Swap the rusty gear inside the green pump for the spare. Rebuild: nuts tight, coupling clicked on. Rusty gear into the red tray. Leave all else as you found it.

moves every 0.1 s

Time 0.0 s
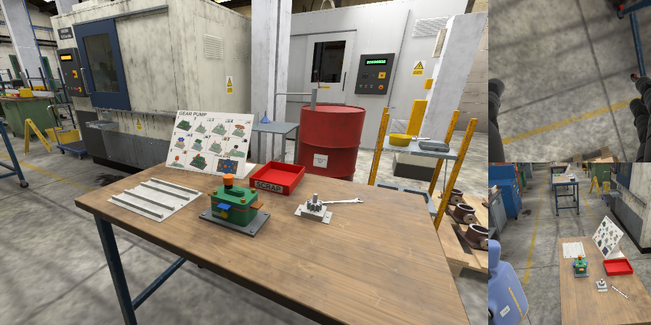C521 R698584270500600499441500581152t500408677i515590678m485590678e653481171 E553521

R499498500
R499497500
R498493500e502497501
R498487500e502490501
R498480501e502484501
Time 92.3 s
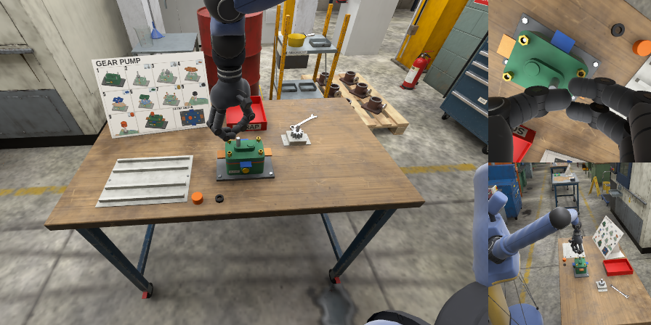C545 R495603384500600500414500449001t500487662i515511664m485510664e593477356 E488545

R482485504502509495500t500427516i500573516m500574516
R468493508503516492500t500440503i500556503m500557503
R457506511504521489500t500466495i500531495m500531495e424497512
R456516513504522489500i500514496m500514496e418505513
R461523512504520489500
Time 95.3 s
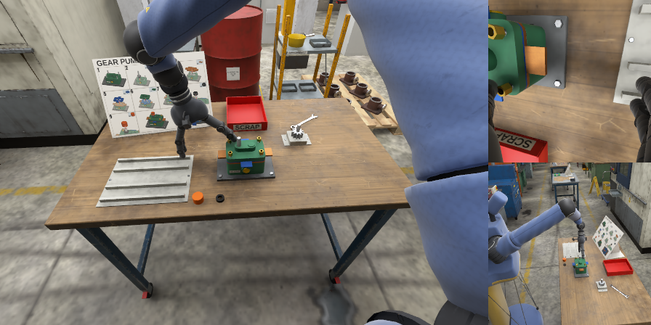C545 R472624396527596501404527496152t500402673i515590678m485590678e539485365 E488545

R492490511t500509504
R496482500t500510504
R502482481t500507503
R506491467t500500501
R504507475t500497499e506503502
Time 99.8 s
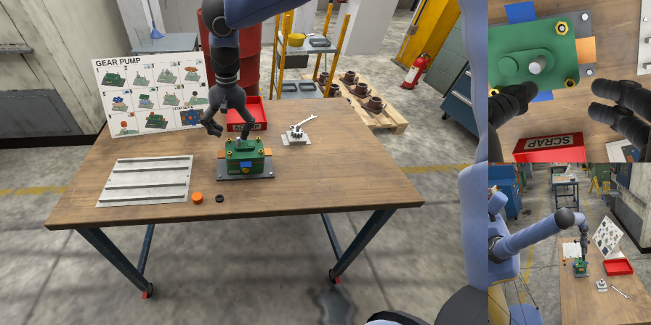C545 R492615398500600500401500514056t500453675i515531661m485531661e585483362 E488545

Rt500512484i500494500m500494500
Rt500511489i500495500m500495500
Rt500509494i500496500m500496500
Rt500507498m500496500
Rt500506500
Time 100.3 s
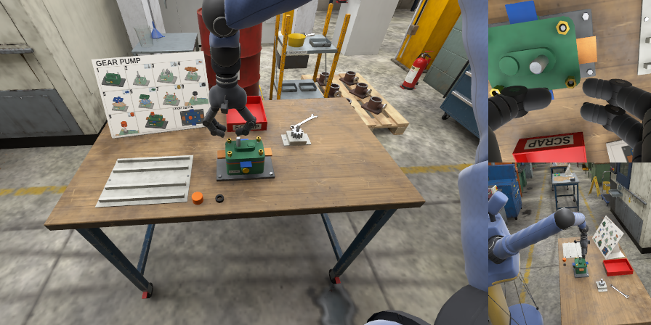C545 R492615398500600500401500514031t500470659i515522660m485523660e586483362 E488545

Rt500505500i500499500
Rt500503499m500499499
Rt500506497i500495498m500495498
Rt500503500i500499500m500499500
Rt500505499i500496499m500496499
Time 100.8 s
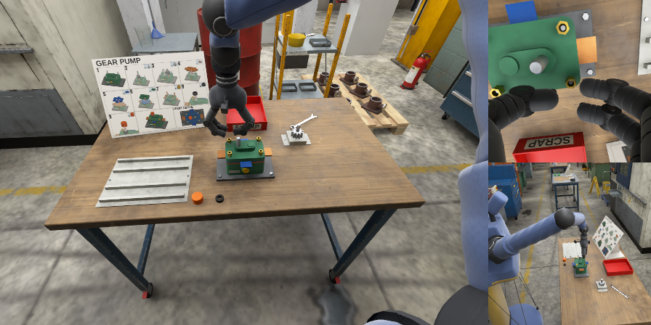C545 R492615398500600500401500514019t500477657i515519659m485519659e586483362 E488545

Rt500500502i500502501m500502501
Rt500500501
hold
hold
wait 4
R498504499t500499500i500501500m500501500
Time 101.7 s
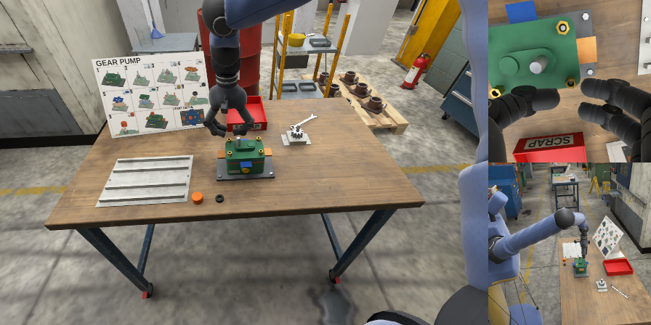C545 R492615398500600500401500514020t500478659i515521660m485521660e586483362 E488545

R497510499499501500500
R498514499
R499512499
R500508498
R500505498
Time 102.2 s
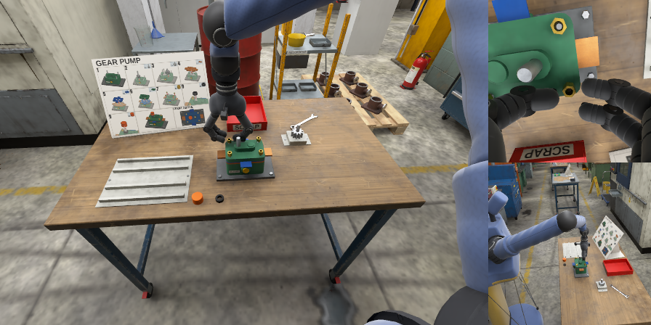C545 R492621398500600499401500515022t500477658i515522660m485522660e585487364 E488545

hold
hold
hold
R499499499501500499500t500505500i500495500m500495500
hold
R499499498501499500500t500505500i500495500m500495500
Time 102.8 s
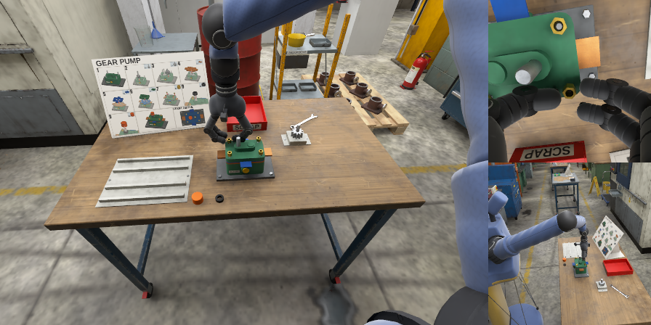C545 R492622398500600500401500515016t500480658i515519660m485518660e584487364 E488545

Rt500503500i500495500m500495500
Rt500503500i500495500m500495500
R499499499t500503500i500495500m500495500
Rt500504500i500495500m500495500
Rt500499500i500500499m500495500
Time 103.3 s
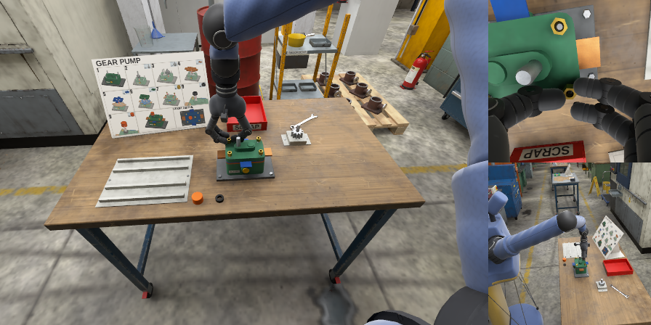C545 R492622398500600500401500514005t500484659i515513661m485512660e584487364 E488545

Rt500500499i500499500m500498500
Rt500502498i500498498m500500499
Rt500504498i500496498m500499498
Rt500505498i500495498m500498498
Rt500504498i500496498m500499499
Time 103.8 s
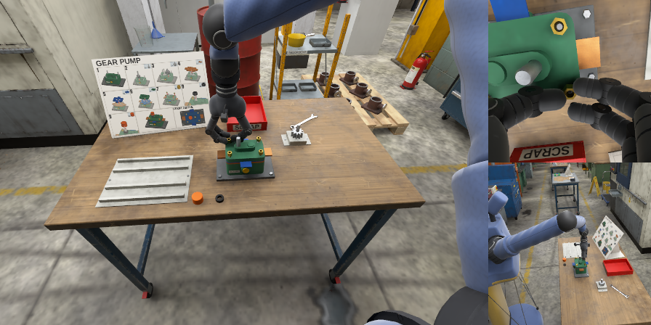C545 R492622398500600500401500514003t500485658i515513660m485509659e584487364 E488545

Ri500495498m500499500
hold
hold
R499498499500488500500t500504499m500499500e495496499
R498498499500475499500e498501501
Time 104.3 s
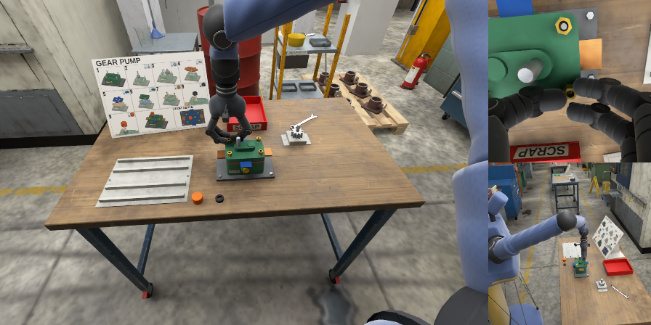C545 R492622398500600500400500508002t500485658i515513660m485508659e584486364 E488545

R498497499501470499500i500494498e502508504
R498496499500473500500t500504498i500494497
R498488499500482500500
R499479497t500504498i500492497m500499500
R502468489500500500500
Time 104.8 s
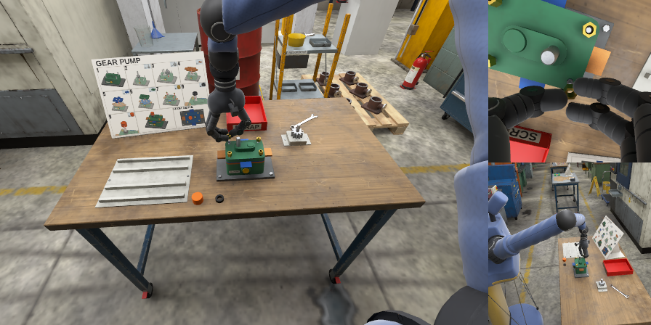C545 R491617397500600501404500471001t500486658i515513661m485507658e585485363 E488545

R506463479500503500500e515482486
R513468464500505500500e522481483
R517479450500506500500e527487484
R520497443499506499500e527498490
R520512443499506499500e523506496
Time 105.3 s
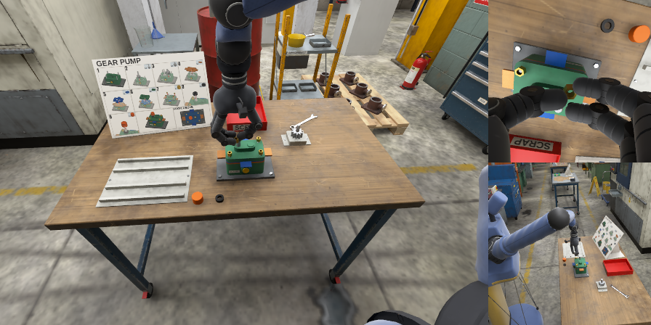C545 R499606376500600502402500480001t500486659i515513661m485506658e596477355 E488545

R518529449498506499500e517516504
R515540456499505500500e511522510
R511548466499504500500e503528516
R507548476499503500500e498530518
R504546485e496532518
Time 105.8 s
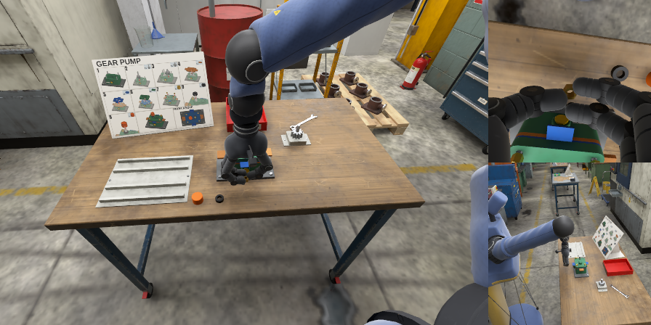C545 R505629358500600500401500487001t500486659i515513661m485506658e599488361 E488545

R502541492500501500500e496530516
R501533496500501500500e496525513
R501527497e497522511
R500519498e499517508
R499513499e500512505
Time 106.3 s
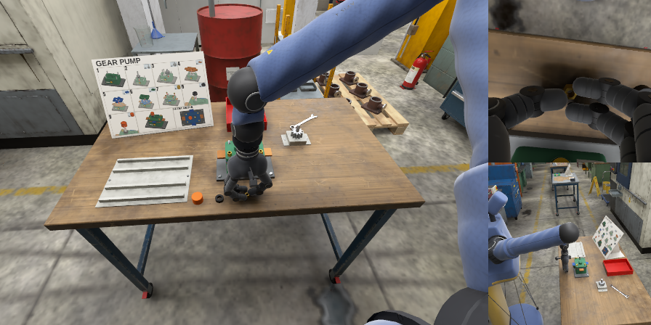C545 R506644356500600500401500488001t500486659i515513661m485506658e596499367 E488545

R499507499
Ri500492495
hold
hold
Rt500502499i500496498
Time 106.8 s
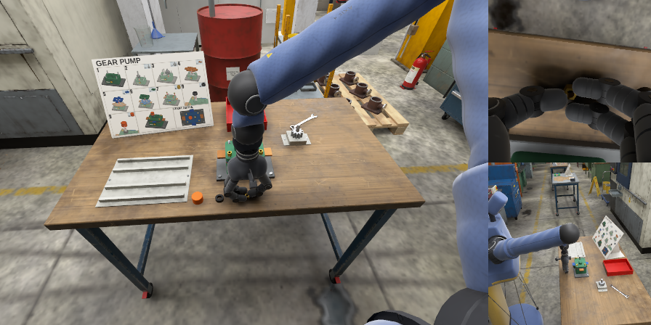C545 R506645356500600500401500488001t500486658i515512660m485506658e596500368 E488545

R500500499t500500501i500500501
Rt500499500i500501501m500502500
Rt500497500i500503501m500503500
Rt500496499i500504500m500505500
Rt500492500i500509500m500511501
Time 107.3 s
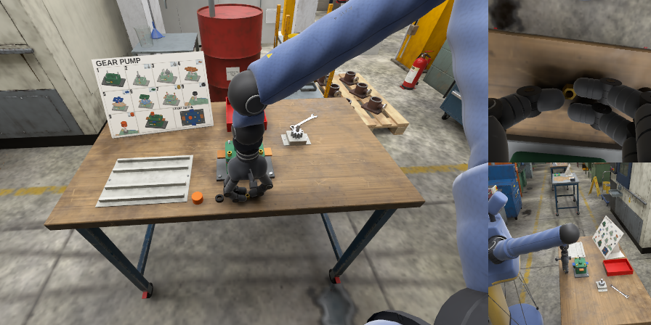C545 R506645356500600500401500488007t500482658i515514660m485510658e596500368 E488545

Rt500490500i500511500m500512501
R499494499t500490500i500511500m500510501
R499485499t500492501i500508501
R498473501500501500500t500500501i500502501
R496462503500503500500t500504500i500498500e509477487
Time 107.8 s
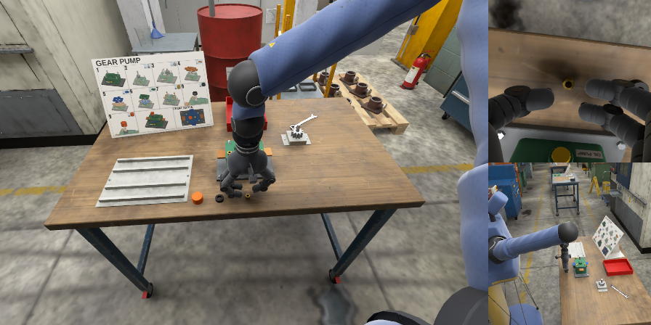C545 R506638357500600500401500489028t500473659i515525660m485521660e597497366 E488545

R492454509500507500500t500505500i500496500e506472485
R486451517500511499500e501473487
R481454526500513499500e495478490
R477461531500515500500e490483494
R476471533500516500500e486491499
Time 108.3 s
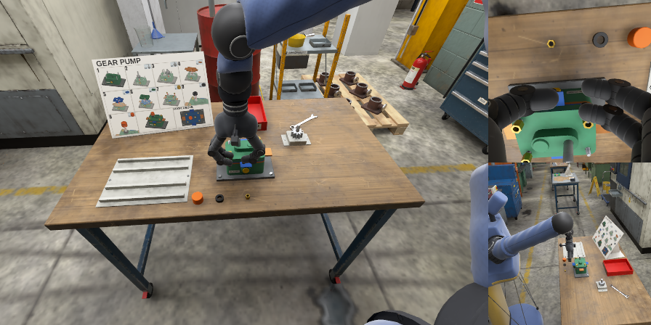C545 R498616369500600500401500511022t500476659i515522660m485521660e596484360 E488545

R477484531500516500500e483499504
R482499524500513500500e484506508
R490513512500508500500
R497519503
R500518499501501500500
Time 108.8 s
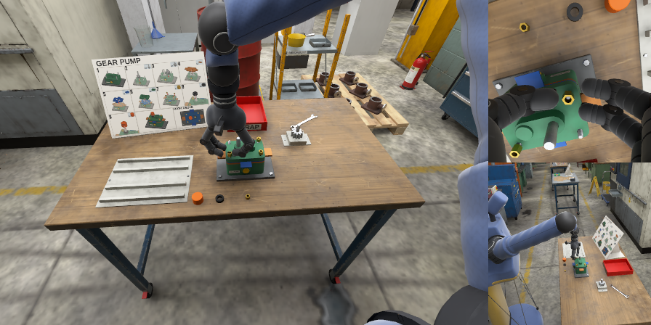C545 R492619378500600499404501527022t500477659i515522660m485521660e589487363 E488545

R500511499
hold
hold
R499499498
hold
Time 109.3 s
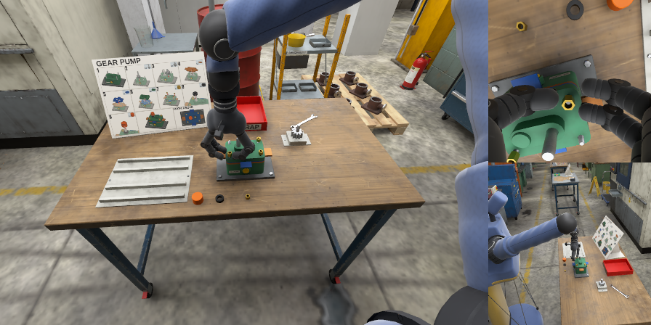C545 R492622378500600500404500527022t500477659i515522660m485521660e589489364 E488545

Rt500504500i500495500m500496500
R500499499500499501500
Ri500495500m500496501
Rt500503500i500495500m500496501
Rt500503500i500495500m500495500
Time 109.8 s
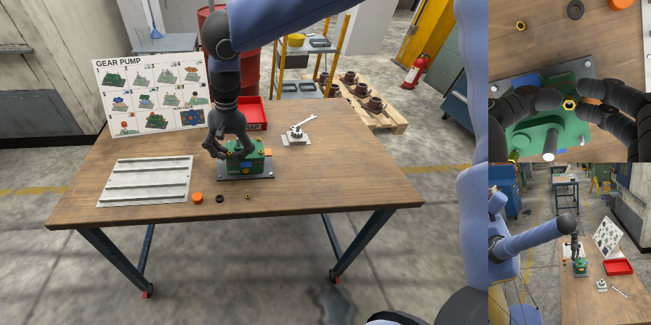C545 R492622378499600500403499526012t500481659i515515660m485516661e590489364 E488545

Rt500504500i500495500m500495500
Rt500504500i500495500m500495500
Rt500504500i500495500m500495500
Rt500499500i500495500m500500499
Rt500501498i500500499m500498498
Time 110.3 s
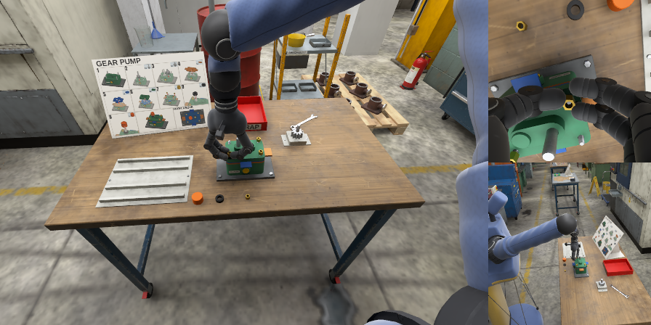C545 R492622378499600500403499526005t500484659i515508660m485513661e590489364 E488545

Rt500503497i500500498m500496497
Rt500505497i500499498m500495498
hold
Rt500503499i500499500
hold
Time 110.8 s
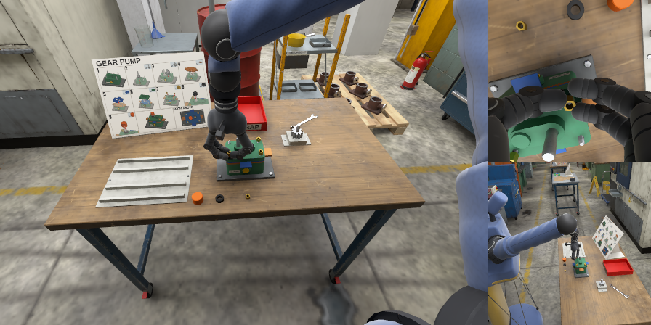C545 R492622378499600500403499526002t500485658i515508658m485513660e590489364 E488545

hold
R500499498501487500500e499497498
R501498498501475500500
R501497498500470499500
R501495499500472499500i500499500m500495498
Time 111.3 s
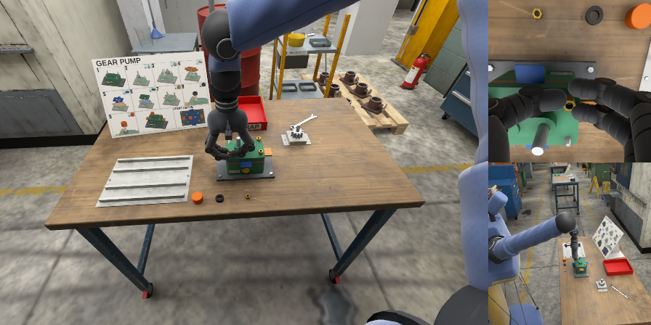C545 R493621377500600500400500493002t500485658i515508659m485513660e589487363 E488545

R501489499500482500500t500503498m500494497e501491495
R503483497t500504498i500498499
R513483489
R526489480t500504499m500493497
R538498473
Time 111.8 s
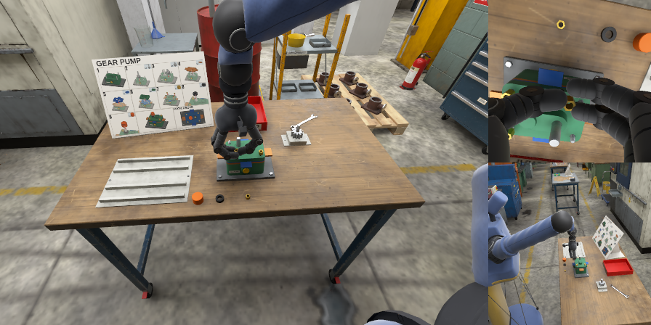C545 R501616372499600500402499483001t500486658i515506658m485513660e596482359 E488545

R544508469e541505487
R545517468500500499500
R542523469
R536528473e536532500
R530532478e533542505
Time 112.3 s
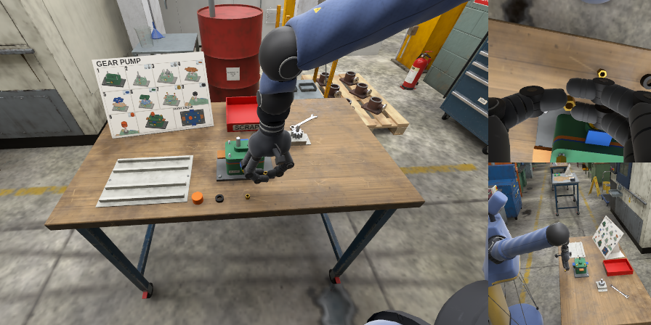C545 R522627357500600501402500482001t500486659i515506658m485512661e616489354 E488545

R521534485
R513533490
R505529494
R501523497e503526509
R499517499e505528508
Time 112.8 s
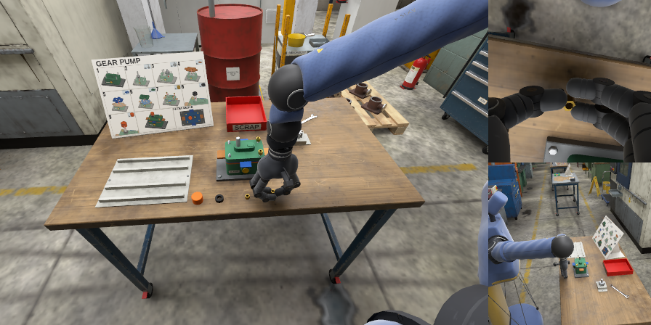C545 R527642354500600500402500482001t500486659i515506658m485512661e621505359 E488545

R500512499e507525505
R500506499e505515502
Re504507500
hold
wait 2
R499499499t500503498m500494497
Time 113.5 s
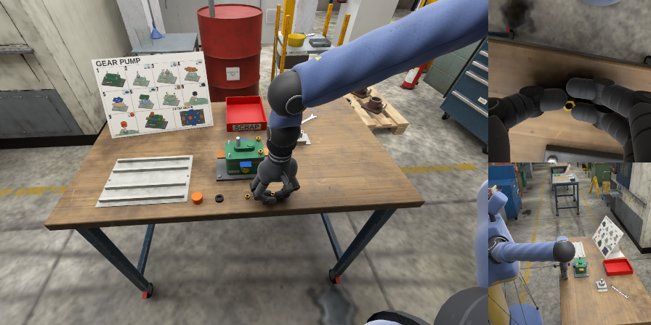C545 R527645354500600500402500482001t500486659i515506658m485512661e622511360 E488545

Rt500501499m500497499
R499500499t500499500i500501500m500501500
Rt500498500i500502500m500502500
Rt500497500i500504500m500504500
Rt500496500i500505500m500505500
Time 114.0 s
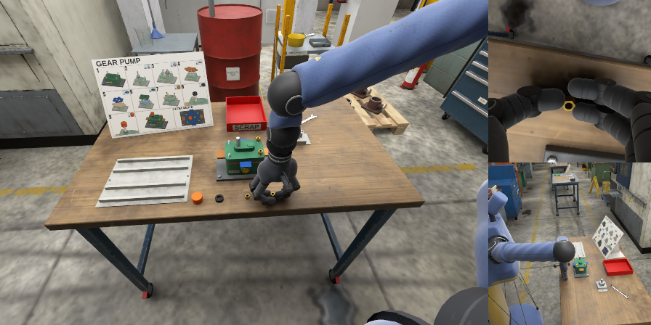C545 R527645354500600500402500482006t500483658i515508658m485514660e622511361 E488545

Rt500490501i500512501m500510500
R499493498t500490501i500512501m500510500
R499482498t500491501i500509502m500509500
R499467501500501500500t500499500i500505501m500502500
R498454505500503500500t500503499i500502501m500498500e508474484
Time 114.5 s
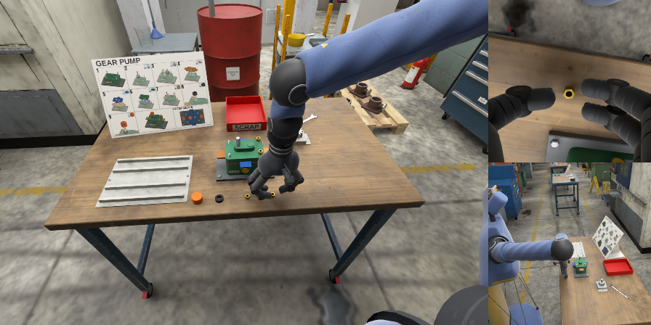C545 R527638354500600500401500483027t500473659i515520659m485525660e624507358 E488545

R495446514500505500500e508469482
R492443526500508499500t500502500e505469484
R490449538499510499500e498477490
R487457549499512499500e491483497
R486471556500513500500e485490503
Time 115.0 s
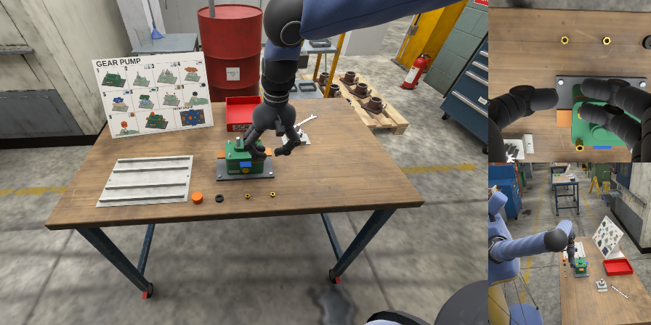C545 R523613370500600500400500498023t500476659i515521660m485522660e624493352 E488545

R485482560500514500500e480496509
R486495556500514500500e478502513
R487506550501513500500
R491517536502510500500
R495525520502506500500
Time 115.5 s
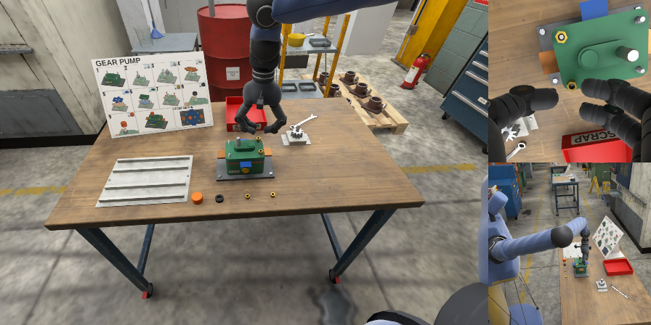C545 R517612397500600499402500520023t500476659i515521660m485522660e613494358 E488545

R498526507501503500500
R499522500
R499514498e499508504
hold
R499500499501500500500
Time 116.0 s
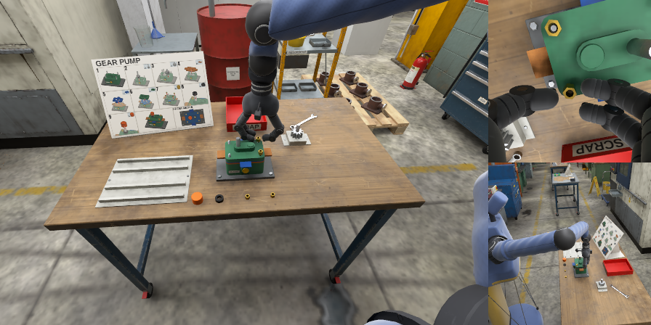C545 R516622399500600500403500523023t500476659i515521660m485522660e611499361 E488545

hold
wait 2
Rt500504500i500496500m500496500
R499498498t500505500m500495500
Ri500495500
Rt500504500i500495500m500495500
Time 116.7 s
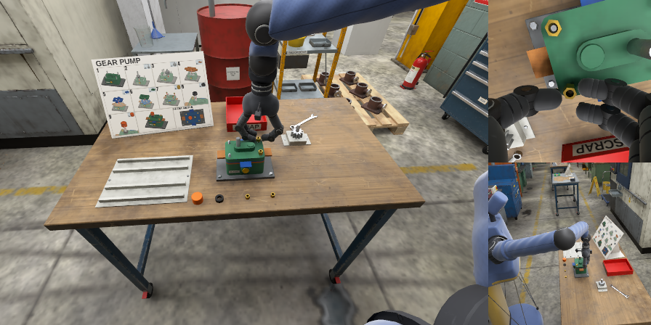C545 R517622399500600500403500523016t500480659i515518660m485518660e611499361 E488545

Rt500503500i500495500m500495500
Rt500503500i500495500m500495500
Rt500504500i500495500m500495500
Rt500501500i500501500m500495500
Rt500499500i500501500m500495500
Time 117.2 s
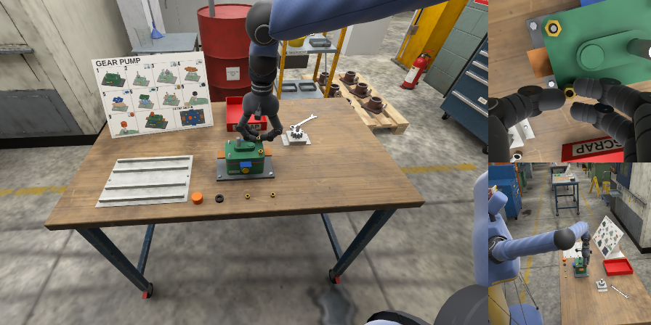C545 R517621399500600500403500523006t500484659i515513661m485511660e611499361 E488545

Rt500501499i500499499m500501500
Rt500503498i500496499m500500499
Rt500505497i500495498m500499498
Rt500505497i500495498
Rt500504498
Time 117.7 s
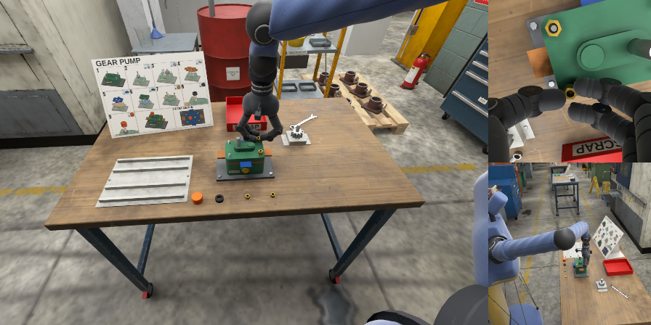C545 R517622399500600500403500523004t500484658i515513660m485509658e611499361 E488545

Rt500502499i500496499m500500501
Rm500501501
hold
R499499499500498500500
R499499499500488500500
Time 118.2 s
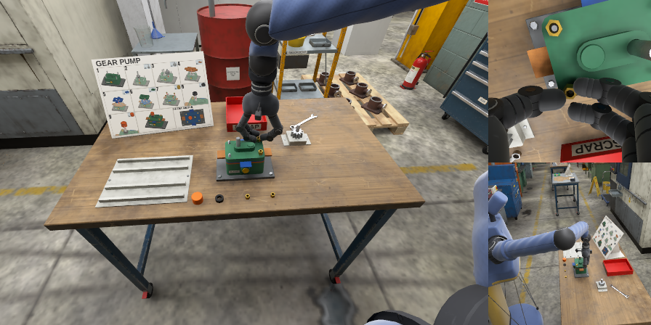C545 R516622399500600500402500520004t500484659i515513661m485509659e611499361 E488545

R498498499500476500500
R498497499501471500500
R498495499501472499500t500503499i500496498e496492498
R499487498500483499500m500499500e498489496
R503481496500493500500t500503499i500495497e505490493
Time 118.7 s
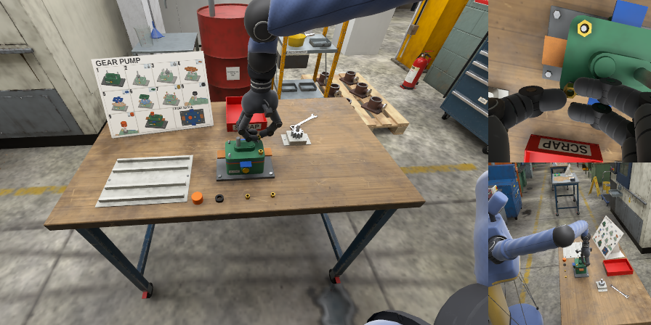C545 R516618399500600500402500480004t500485658i515514661m485509659e610496360 E488545

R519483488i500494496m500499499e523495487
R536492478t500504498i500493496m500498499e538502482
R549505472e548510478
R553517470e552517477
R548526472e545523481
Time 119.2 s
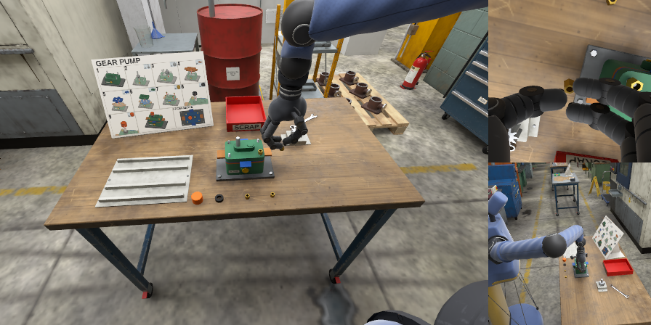C545 R537620387499600501402499480000t500487657i515510659m485507658e630497350 E488545

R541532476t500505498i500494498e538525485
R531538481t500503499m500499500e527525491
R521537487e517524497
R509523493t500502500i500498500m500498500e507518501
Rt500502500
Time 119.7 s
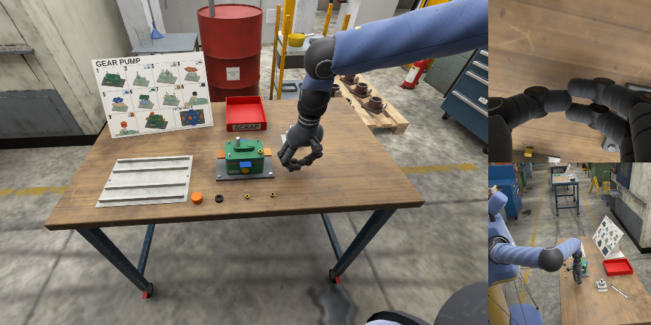C545 R549636380500600500402500480000t500491656i515506658m485506658e642508346 E488545

Rm500498500
R499498498i500498500m500498500
R500492499t500493508i500507507m500506507
R500483499t500463523i500541523m500541523
R499474500500496500500t500430522i500571521m500570522
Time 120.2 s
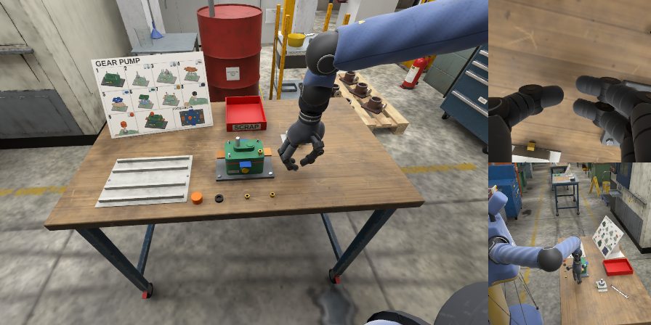C545 R549632380500600500402500479033t500471674i515527676m485527676e643507344 E488545

R498471501500491501500t500428510i500570511m500574510
R498477505499482502500e503492493
R497487509498473502500t500478495i500523495m500523495e501494497
R496495512498468502500m500508497e497498502
R496499514498467503500e497500503
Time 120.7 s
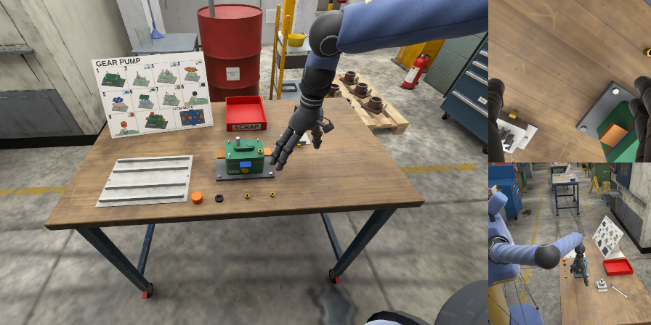C545 R548625384497600498416496446152t500408677i515589679m485589679e643503343 E488545

R496501513498467503500e492500506
R496502513498467502500e490499508
R495505512498467502500e486500511
R495509511497467502500e488512515
R497513507498476501500e493520514
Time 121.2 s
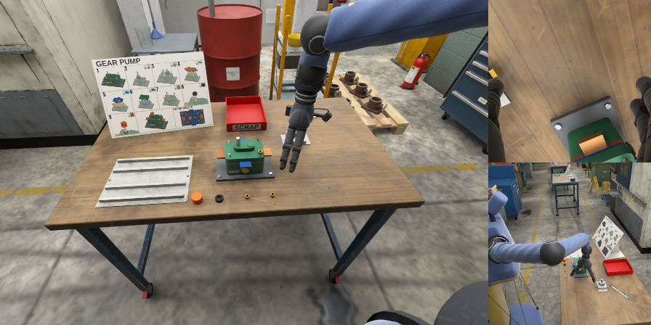C545 R546627391496599490462489408152t500408677i515590678m485590678e637503347 E488545

R499516503499489500500
R500512500500497500500
hold
hold
hold
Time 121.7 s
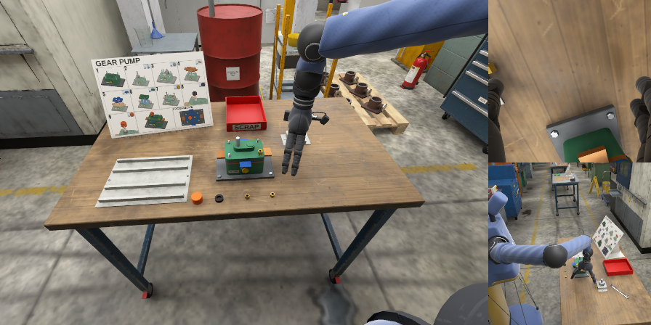C545 R546632392496599488471487405152t500408677i515590678m485590678e636507350 E488545

R498504501
R498509503501501500500
R499510502
R500508500
R500505499t500499499
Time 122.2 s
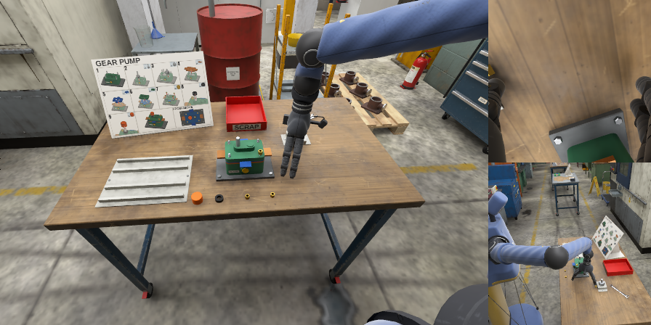C545 R546637393496599489471488405152t500409677i515590678m485590678e636510351 E488545

R500502499
R501500499
R503499499
R506499499t500498499
R509498500
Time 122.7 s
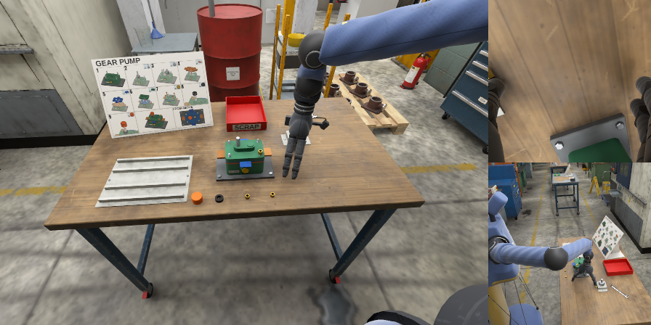C545 R548638393496599489471488405152t500408677i515590678m485590678e637511351 E488545

R511498500
R512498500
R513499500
R513499500e508500494
R513499500t500498499
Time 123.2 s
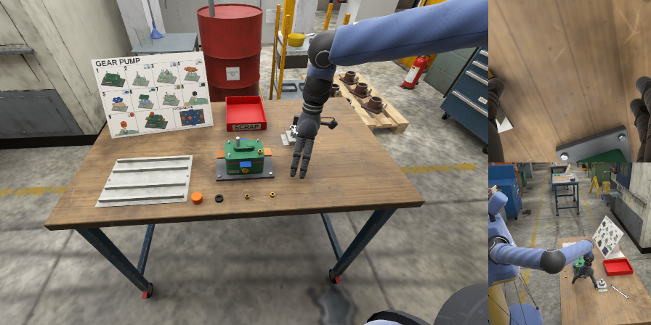C545 R555638393496599489471488405152t500409677i515590678m485590678e641511347 E488545

R513498500
R513498500
R513498501
R512499502t500497499
R511499501t500499500
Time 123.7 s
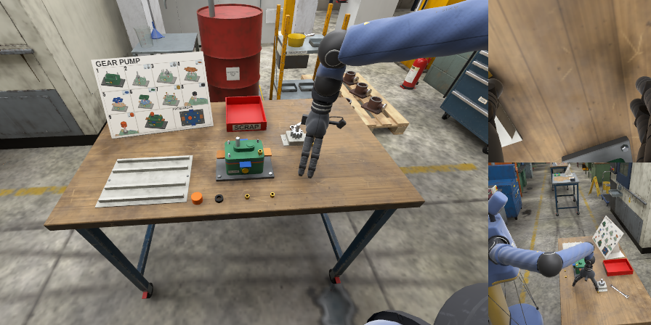C545 R562638394496599489471488405152t500406676i515590678m485590678e646512344 E488545

R510498501t500501501
R508498500
R505498500
R503498499
R500496499
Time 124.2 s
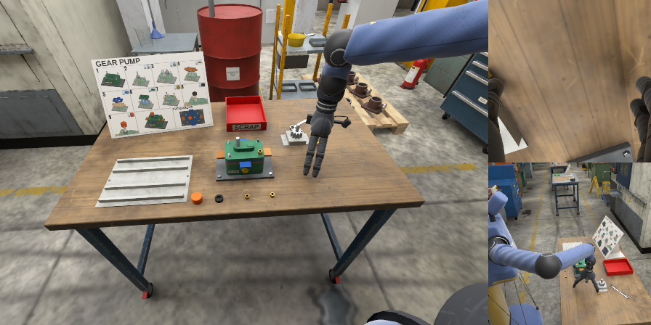C545 R565637395496599489471488405152t500408677i515590678m485590678e648513342 E488545

R497492498
R496486499e498493499
R496483499
R498487498
R499494498
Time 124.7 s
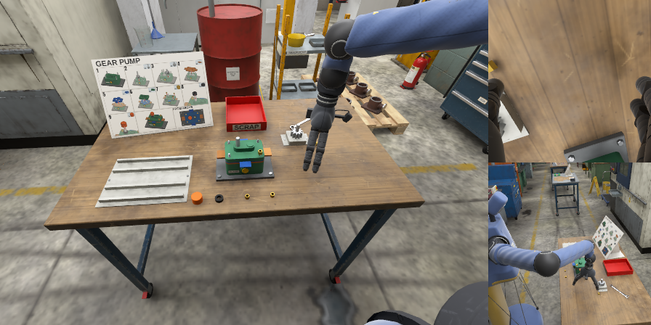C545 R564632395496599489471488405152t500408677i515590678m485590678e648510341 E488545

hold
hold
hold
R503496509501499499500t500504500i500496500m500495500
R508493520503497499500t500512500i500488500m500488500
